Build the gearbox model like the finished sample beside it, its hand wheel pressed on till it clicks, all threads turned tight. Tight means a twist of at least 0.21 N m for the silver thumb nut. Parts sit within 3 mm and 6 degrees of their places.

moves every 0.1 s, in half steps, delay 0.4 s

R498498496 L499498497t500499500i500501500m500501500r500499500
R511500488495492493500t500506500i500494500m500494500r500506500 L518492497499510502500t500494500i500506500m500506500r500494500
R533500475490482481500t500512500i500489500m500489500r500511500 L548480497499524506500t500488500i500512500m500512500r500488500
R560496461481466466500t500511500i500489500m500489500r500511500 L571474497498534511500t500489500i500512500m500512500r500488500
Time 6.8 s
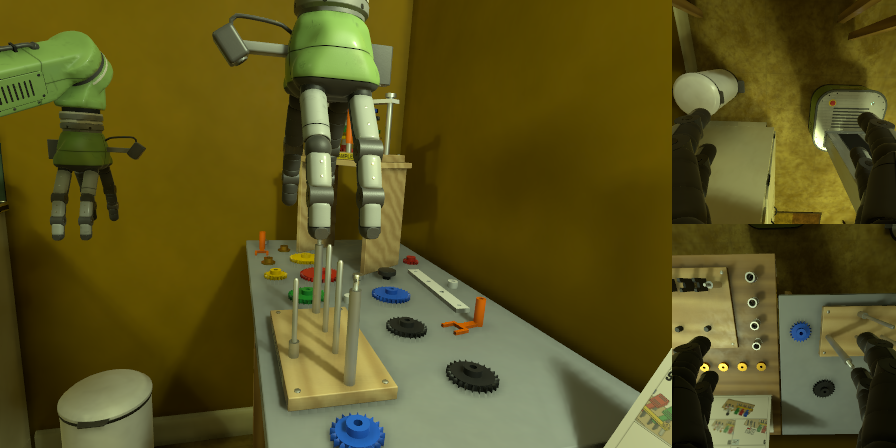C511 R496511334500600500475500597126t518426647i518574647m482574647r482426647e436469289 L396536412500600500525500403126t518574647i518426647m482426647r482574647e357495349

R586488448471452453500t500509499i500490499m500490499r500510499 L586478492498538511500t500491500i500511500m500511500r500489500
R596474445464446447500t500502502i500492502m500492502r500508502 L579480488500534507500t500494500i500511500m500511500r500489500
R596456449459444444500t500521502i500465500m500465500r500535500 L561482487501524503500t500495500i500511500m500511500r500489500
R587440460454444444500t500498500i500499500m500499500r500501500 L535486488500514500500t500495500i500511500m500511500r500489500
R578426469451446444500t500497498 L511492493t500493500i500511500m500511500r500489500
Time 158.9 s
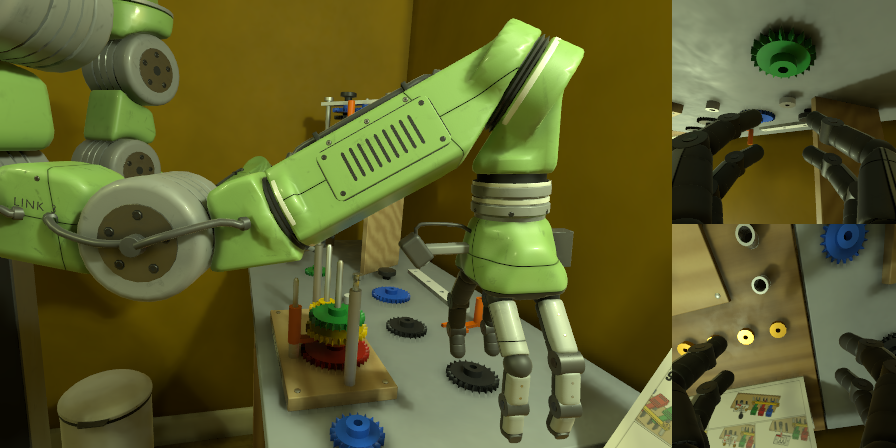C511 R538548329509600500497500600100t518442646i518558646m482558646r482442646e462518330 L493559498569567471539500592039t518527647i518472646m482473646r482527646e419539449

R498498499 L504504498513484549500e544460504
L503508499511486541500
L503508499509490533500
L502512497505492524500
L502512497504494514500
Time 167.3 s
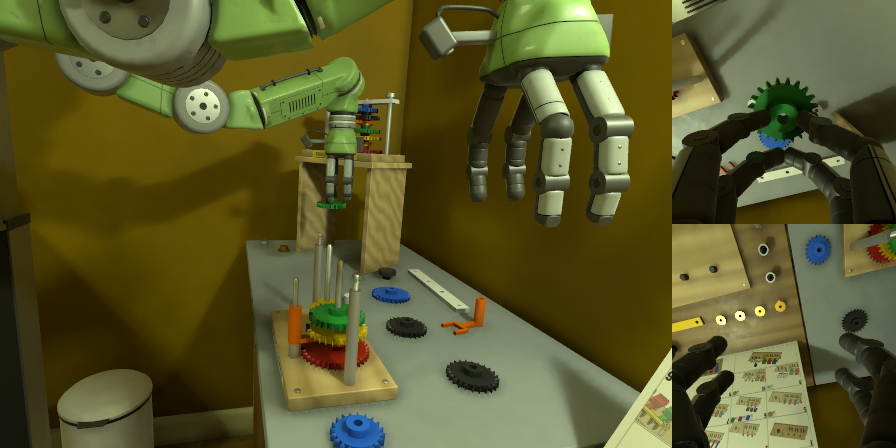C511 R538507329509600500497500600100t518442646i518558646m482558646r482442646e462476330 L503526466501600500508500600021t518517647i518481646m482495642r482506642e434484437

L500498396499480502500i503521492
L494500395498482496500i503521492
L489500395498484492500i503521492
L488500401499486490500i503521492
L489504411502486489500i503521492
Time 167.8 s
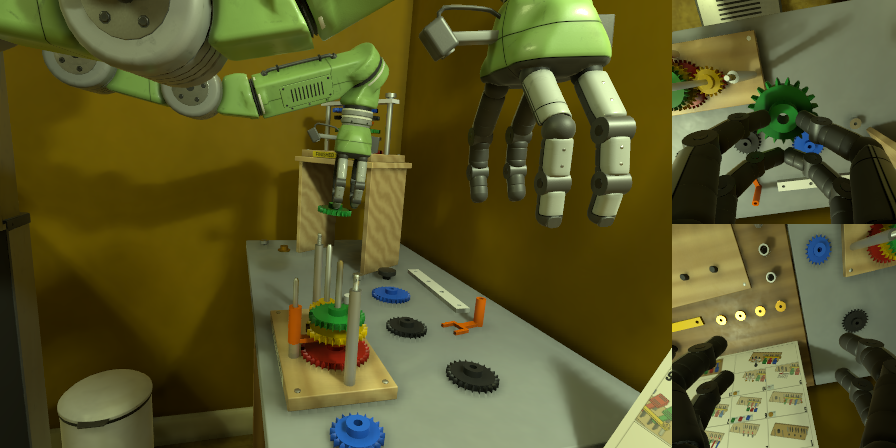C511 R538507329509600500497500600100t518442646i518558646m482558646r482442646e462476330 L505526437493600500490499600021t518517647i518481646m482495642r482506642e434477429

L491508428501490491500i503521492
L493512445500492493500i503521492
L494514466i503521492
L497514482499498497500i503521492
L497508494i503521492
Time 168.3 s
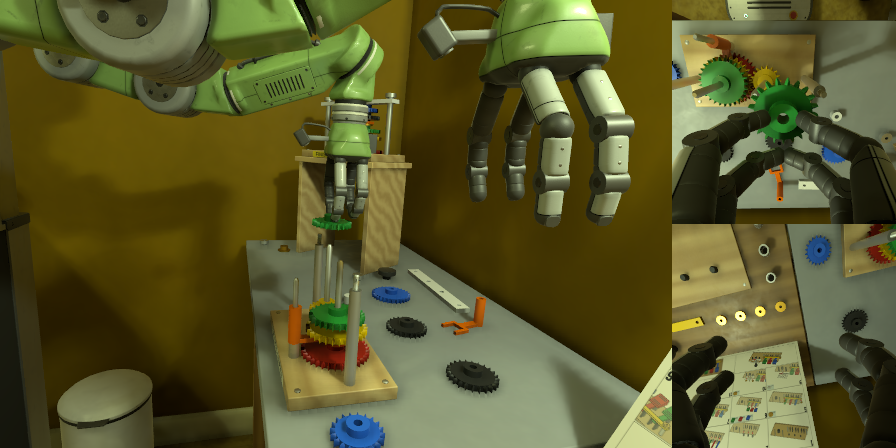C511 R538507328509600500497500600100t518442646i518558646m482558646r482442646e462476330 L503527412501600501478499597021t518517647i518481646m482495642r482506642e428478423

Li503521492
Li503521492
Li503521492
Li503521492
Li503521492
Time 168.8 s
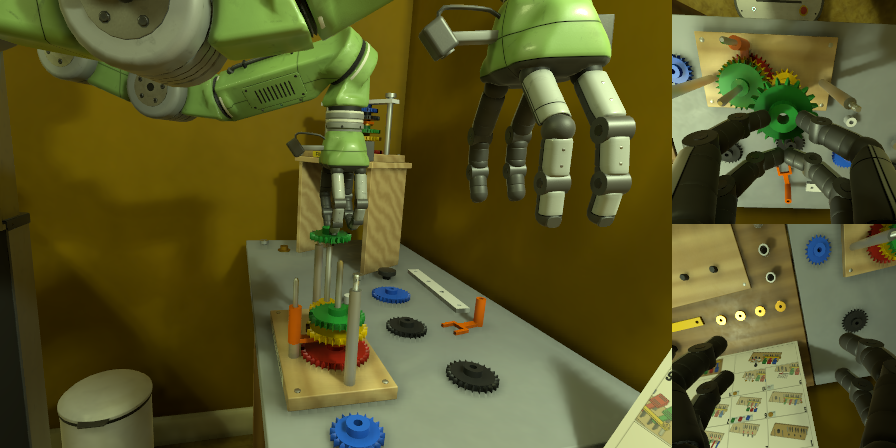C511 R538507329509600500497500600100t518442646i518558646m482558646r482442646e462476330 L503530407503600501475500597021t518517647i518481646m482495642r482506642e426480423

Li503521492
L496500502i503521492
Li504521492
Li504521492
Li504521492
Li504521492
L499502502500498500500i504521492
L499506502500496500500i504521492
L498508503500496500500i504521492e502512501
L499510502i504521492
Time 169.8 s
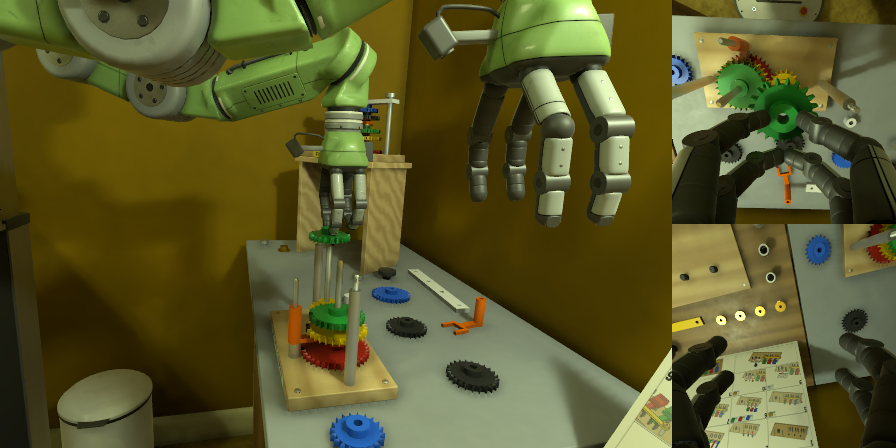C511 R538507329509600500497500600100t518442646i518558646m482558646r482442646e462476330 L502530407503600501475500597021t518517647i518481646m482495642r482506642e426480423

L499510502i504521492
L497508501t499485494i504521492
L497508501i504521492
L497508501i504521492
L497506501i504521492
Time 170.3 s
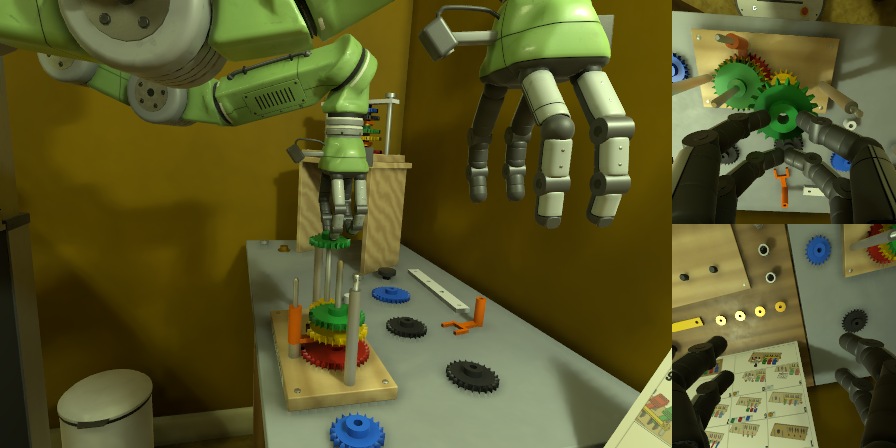C511 R538507329509600500497500600100t518442646i518558646m482558646r482442646e462476330 L503532407503600501473500596021t518517647i518481646m482495642r482506642e426482423

Li504521492
Li504521492
Li504521492
Li504522492
L497510501i504522492
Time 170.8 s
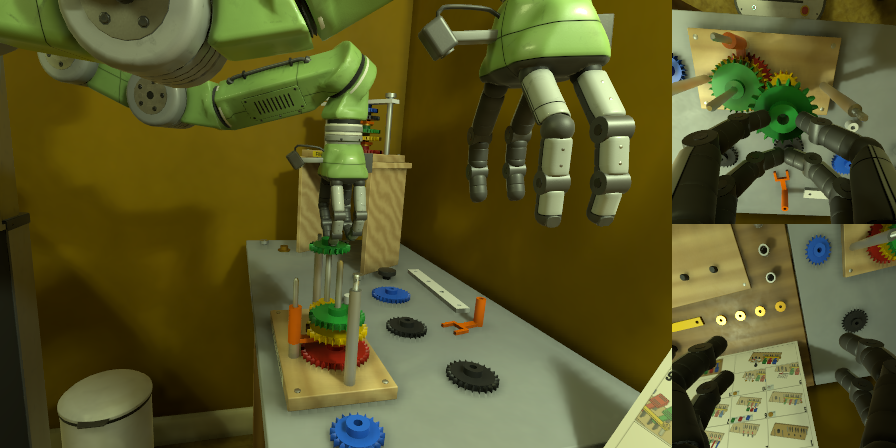C511 R538507329509600500497500600100t518442646i518558646m482558646r482442646e462476330 L503535407503600501473500596020t517517647i518481646m482495642r482506642e426483423

L497530501i504522492
L500550500i504521491
L500562500i504521491
L497564501i504521491
L497556501i503521492
L497544501i503521492
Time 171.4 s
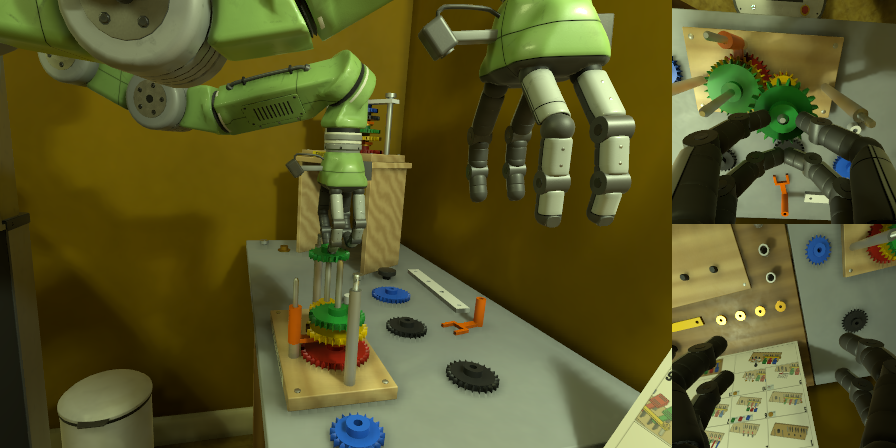C511 R538507329509600500497500600100t518442646i518558646m482558646r482442646e462476330 L503539407503600501473500596020t517517647i518481647m482495642r482506642e426484423

L497530501i503521492
L497520501t501485494i503521492
L497516501i503521492
L497512501i503521492
Li503521492
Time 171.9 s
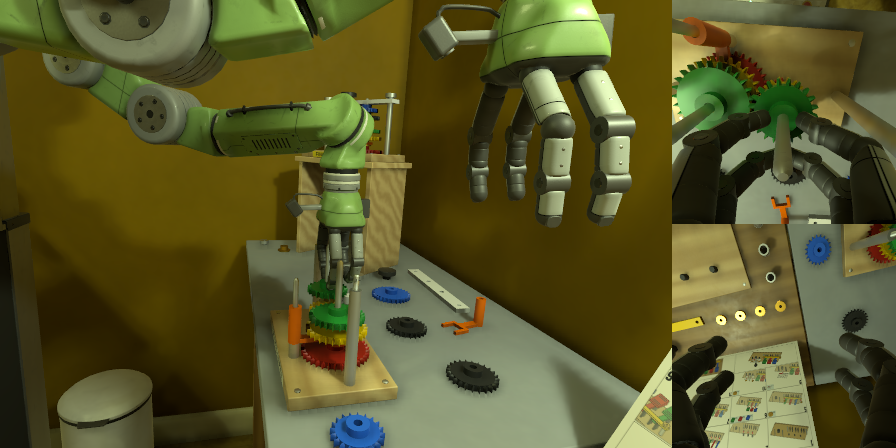C511 R538507329509600500497500600100t518442646i518558646m482558646r482442646e462476330 L503555407503600501473500596020t517517647i518481646m482495642r482506642e425491423

Li503521492
L497502501i503521492
Li503521492
Lt500492497i502511496m500504498r500496498
L497500501t499500500i500501500m500501500r500499500
Lt500501500i500499500m500499500r500501500
L497498501t500502500i500499500m500498500r500502500
L505488503499500497500t500502500i500498500m500498500r500502500
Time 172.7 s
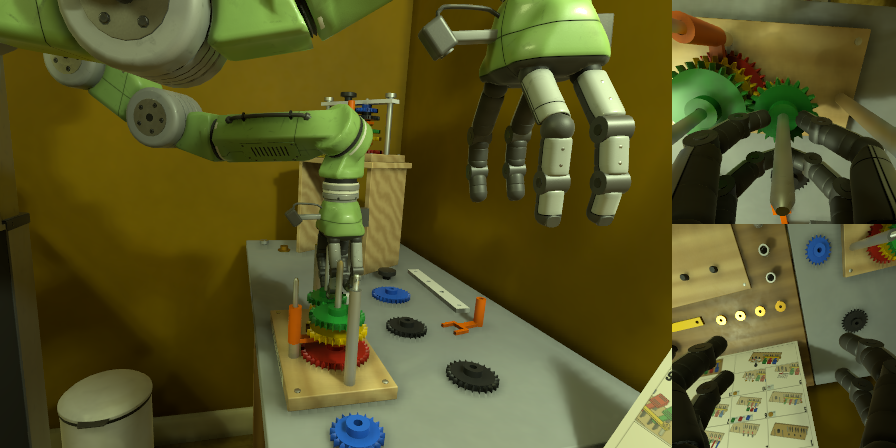C511 R538507329509600500497500600100t518442646i518558646m482558646r482442646e462476330 L503557407503600501473500596020t518517647i518481646m482495642r482506642e425491423

L522470506502502492500t500502500i500497500m500497500r500503500
L537464524503506490500t500506500i500493500m500487502r500512502
L543476553503506490500i500495500m500485503r500514503
L535492580501504494500i500498500m500486504r500513503
L516504597r500508502
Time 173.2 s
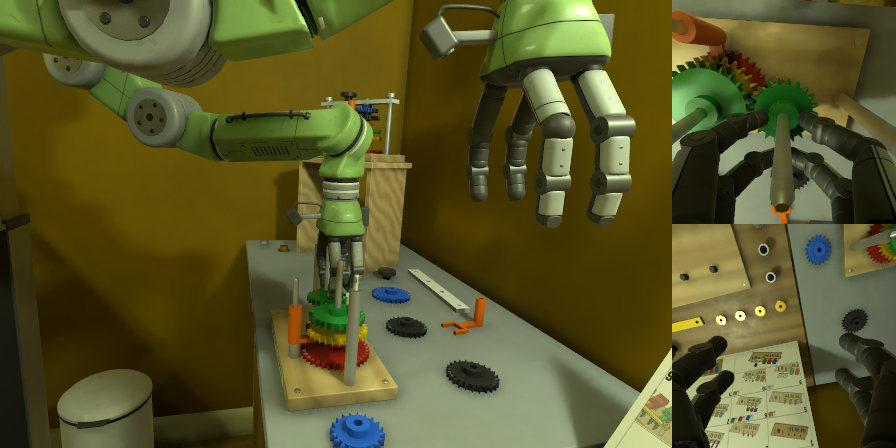C511 R538507329509600500497500600100t518442646i518558646m482558646r482442646e462476330 L503556408503600501473500596025t518520647i518478647m482493642r482509643e426491423

L500512604498500503500m500496501
L495516605499498506500
L494520598499498506500m500498500r500501500
L494528587500498504500r500501500
L497534570502498504500
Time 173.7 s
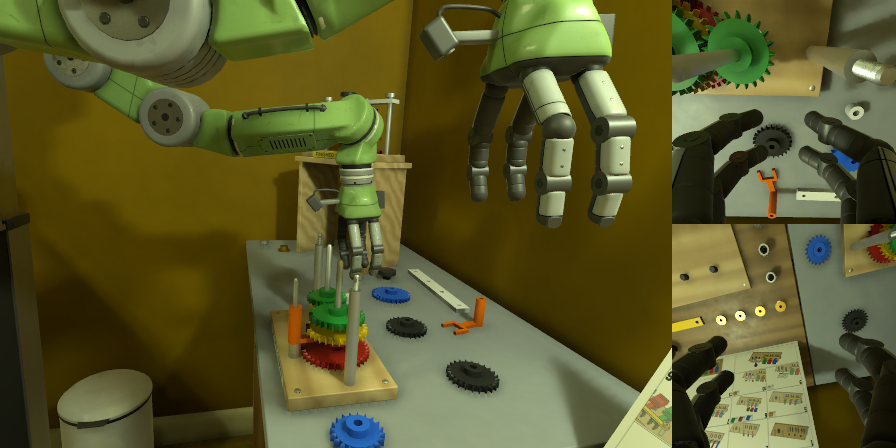C511 R538507328509600500497500600100t518442646i518558646m482558646r482442646e462476330 L512552423509600502477500597036t518526647i518473647m482477646r482523646e429491426

L502536549501498503500
L504532530
L503526515
L501516505503500499500
hold
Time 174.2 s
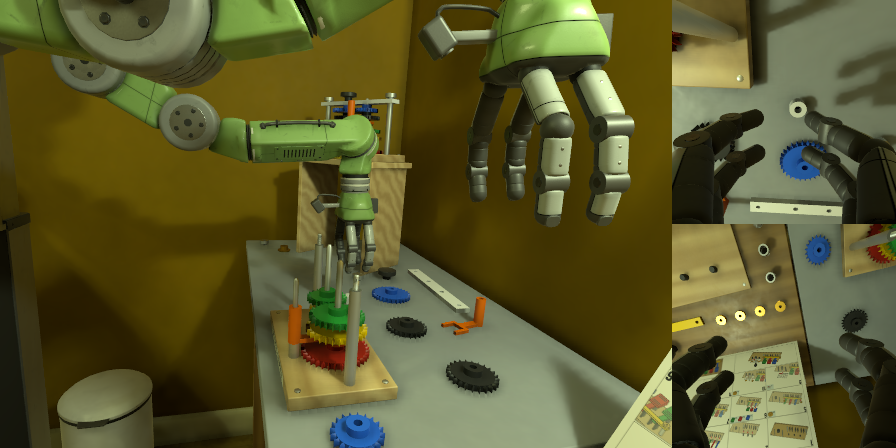C511 R538507329509600500497500600100t518442646i518558646m482558646r482442646e462476330 L512559448504600500475501597036t518526647i518474647m482474646r482525646e434492431

hold
hold
hold
L507522500e514494504
L515546502
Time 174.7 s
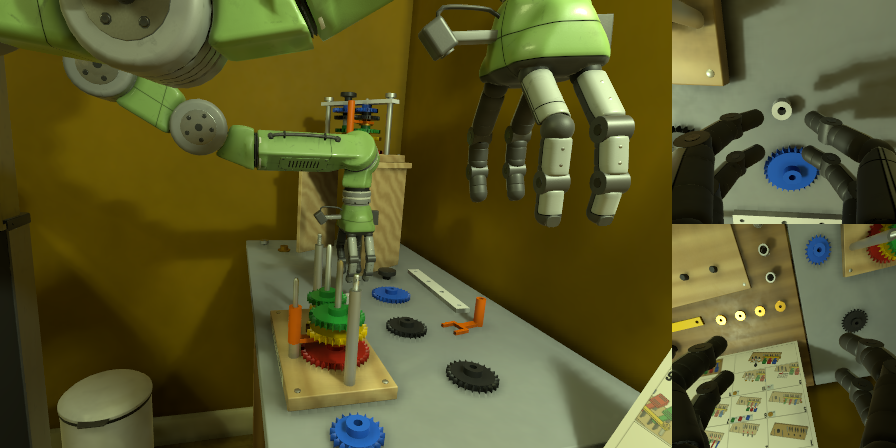C511 R538507329509600500497500600100t518442646i518558646m482558646r482442646e462476330 L513565452503600501475500597036t518526647i518474647m482474646r482526646e436494433

L512552503
L506544501
L503532499
L500520500
L497508501
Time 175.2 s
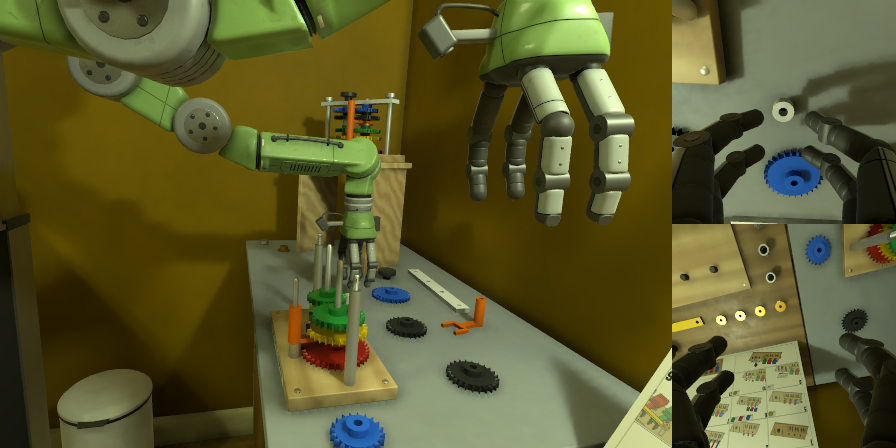C511 R538506329509600500497500600100t518442646i518558646m482558646r482442646e462476330 L515571453503600501475500597036t518526647i518474647m482474646r482526646e440494434

hold
hold
hold
Lt500496500i500503500m500502500r500498500
L498500499500498500500t500491500i500509500m500508500r500492500
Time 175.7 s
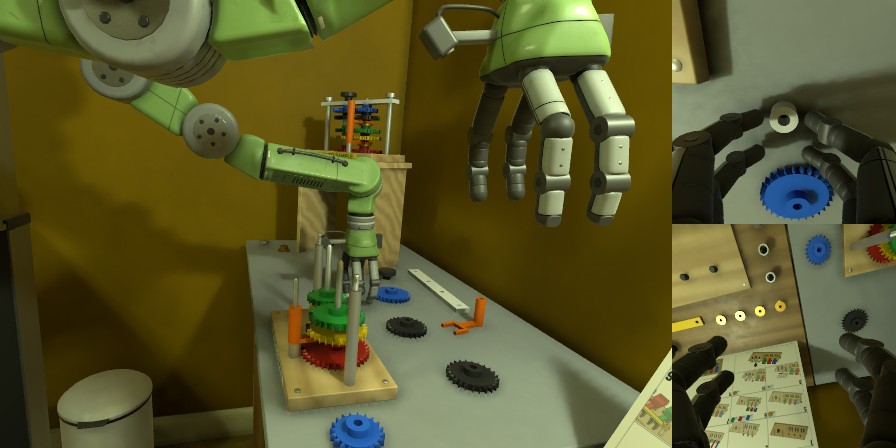C511 R538507329509600500497500600100t518442646i518558646m482558646r482442646e462476330 L516578453503600501475500597036t518526647i518474647m482474646r482526646e441495434

Lt500488500i500512500m500512500r500489500
Lt500494500i500505500r500490500
Lt500499499i500500499m500505500r500495500
Lt500495498i500506498m500502499r500498499
Lt500491497i500513496m500507497r500494497
Lt500487495i500519493m500513494r500488494
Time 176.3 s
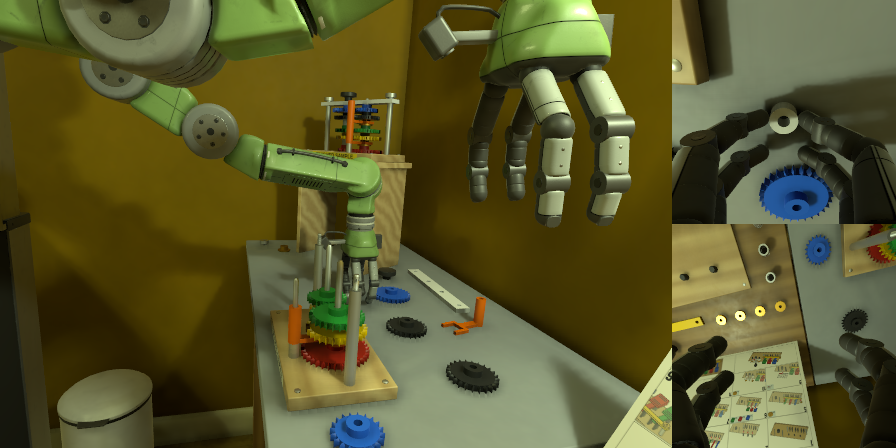C511 R538507329509600500497500600100t518442646i518558646m482558646r482442646e462476330 L516578453503600501474500597022t518518648i518480647m482482647r482518647e441495434

Lt500486495i500521493m500513495r500487495
hold
L498494499i500520493m500505498r500495498
L498488499498502499500
L498470499t500490497i500514495m500500499r500499500
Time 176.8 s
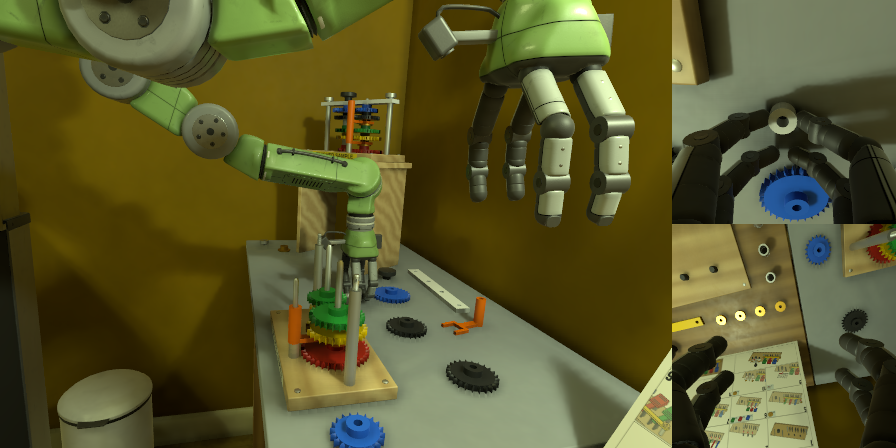C511 R538507329509600500497500600100t518442646i518558646m482558646r482442646e462476330 L515578453503600501474500597020t518517647i518480647m482491644r482510644e441495434

L498450496t500494498i500510497m500496502r500504502
L491430476t500493497i500511496m500497501r500503501
L483418453500502500500t500491497i500513496m500501500r500501500
L481416436500504500500t500489496i500515495m500503499r500497499
L479420428t500488496i500516494m500505498r500495498
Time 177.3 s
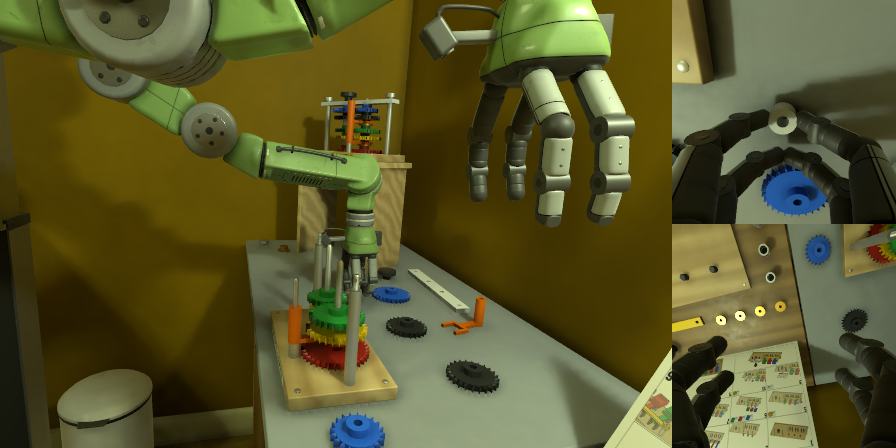C511 R538507329509600500497500600100t518442646i518558646m482558646r482442646e462476330 L516575452504600500475501597020t518516647i518481647m482494643r482506643e440495434

L477424424500502500500t500487495i500518493m500505497r500494497
L478426423500504500500i500520492m500506497r500494497
L477428420
L476430422t500487495e488478484
L477438424e495490485
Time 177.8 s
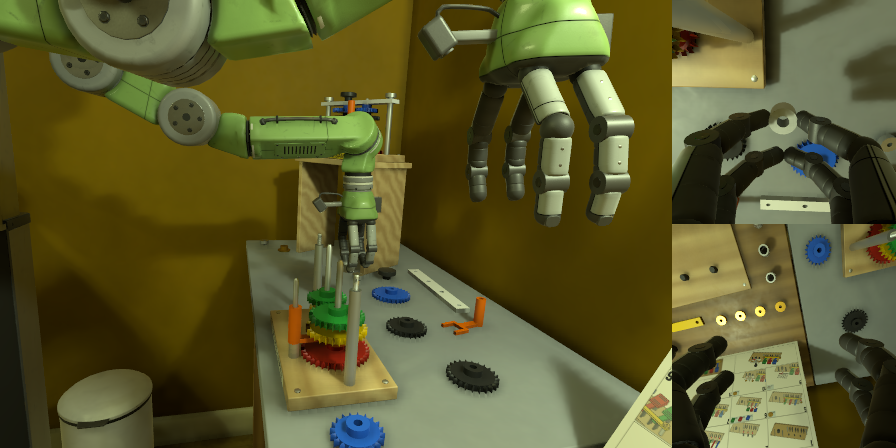C511 R538507329509600500497500600100t518442646i518558646m482558646r482442646e462476330 L512554440505600501477500597020t518517647i518481647m482493643r482507643e433489429

L476448429498498503500e499494486
L480462438498496503500e503496488
L483478449499496502500e503500490
L488496465499496502500e501504494
Re502498501 L490508481t500490496i500514495m500501500r500499500e502506497
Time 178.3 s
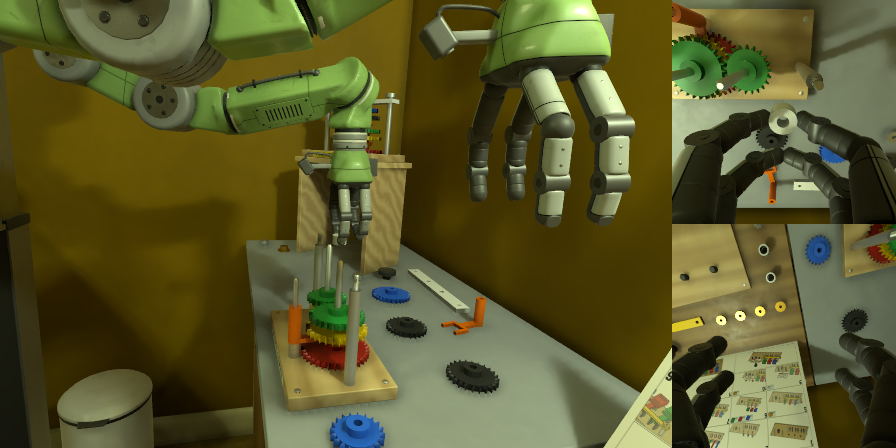C511 R538507329509600500497500600100t518442646i518558646m482558646r482442646e462476330 L506534417505600501478500598020t518516647i518481647m482494643r482506643e427484424

L495508493t500493498i500510497m500496502r500504502
hold
L497500501
Lm500499500r500501500
L497500501
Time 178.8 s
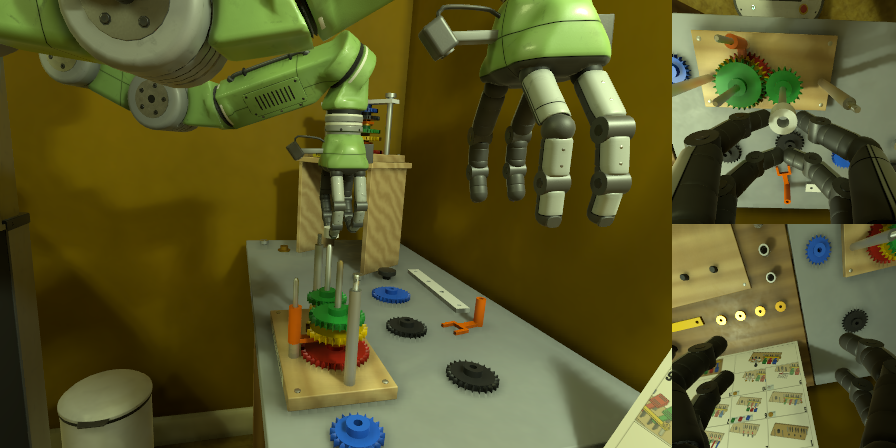C511 R538507329509600500497500600100t518442646i518558646m482558646r482442646e462476330 L503531407504600501475500597020t518516647i518481647m482494643r482507643e426484423

L497504501
L497508501
L499510502
L499510502
L497510501
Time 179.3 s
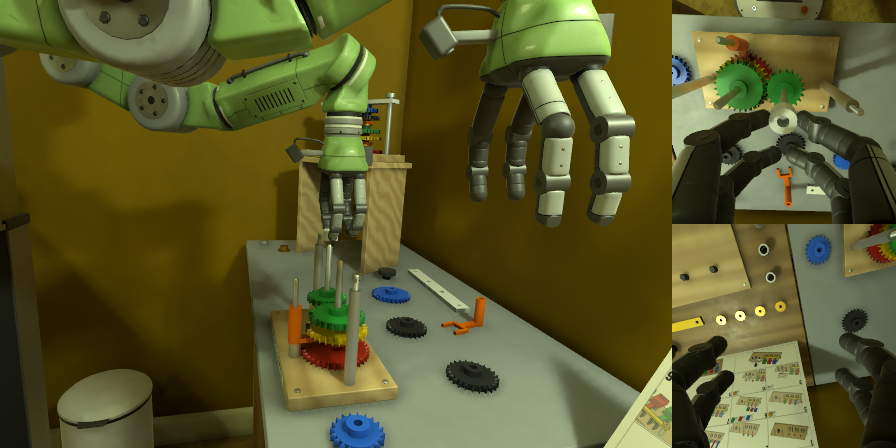C511 R538507329509600500497500600100t518442646i518558646m482558646r482442646e462476330 L503532407503600501475500597020t518517648i518481647m482491644r482510644e426485423

L497510501
L497510501
L497510501
hold
hold
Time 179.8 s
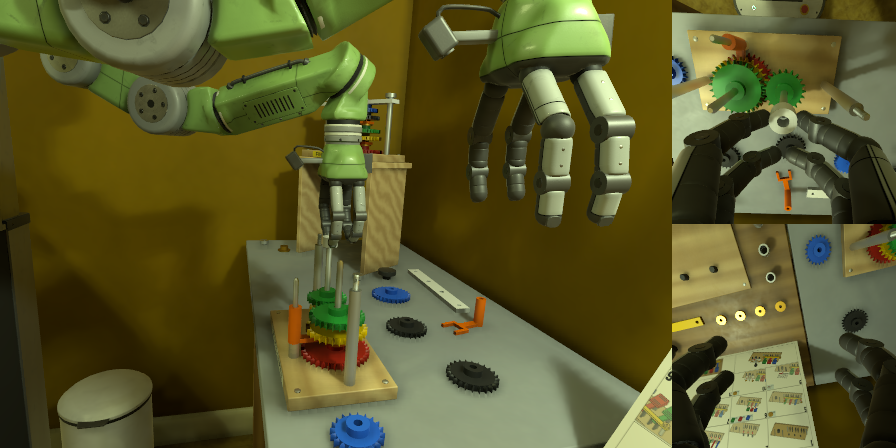C511 R538507329509600500497500600100t518442646i518558646m482558646r482442646e462476330 L503535407503600501475500597020t518517648i518481647m482491644r482510644e426486423

hold
L497518501e500498500
L497538501
L497552501
L497556501t500492497
